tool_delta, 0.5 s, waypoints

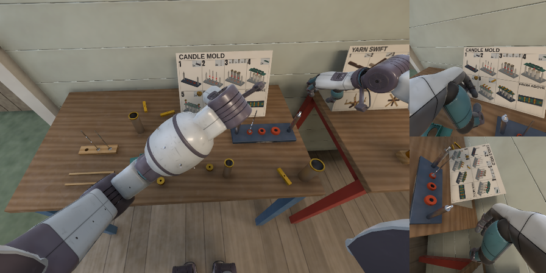R 483 519 569, 31 88 35, -75 0 66, 45, tips 21 25 153, 30 90 155, 6 91 154. L 69 506 477, 30 91 30, 63 5 -78, 6, tips 24 -39 133, 26 -77 135, 9 -54 93. Base. Head -3 55. Camera 694, 0 82 57, 100 0 0

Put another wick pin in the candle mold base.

R500500500500500500500t500500500i500500500m500501500 L348399438508499485499t500500500i500500500m500500500 B500500500 E500500
